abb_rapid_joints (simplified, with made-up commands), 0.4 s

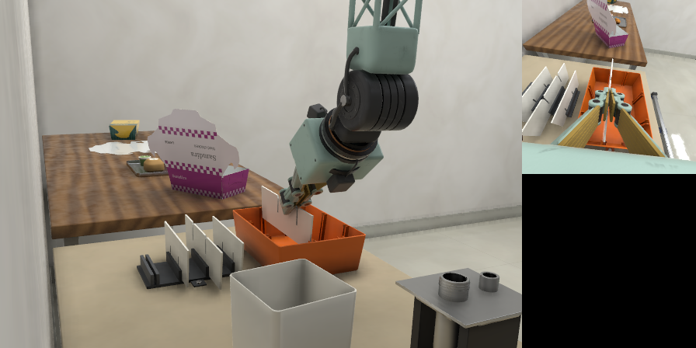R joints 11 50 128 -99 50 -2, 600 -373 123, -1 -77 -64, -100 2 0, 1. Torso joints 161. Camera 1045 491 396, -39 -89 -22, -92 40 1
MoveAbsJ [11.1,50.4,128.2,-99.0,50.0,-1.9], v10, fine, tool0;
g_MoveTo 1.5;
Set_torso [161.2];

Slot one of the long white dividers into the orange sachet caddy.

MoveAbsJ [11.2,50.9,128.4,-99.8,49.9,-0.9], v20, fine, tool0;
g_MoveTo 0.0;
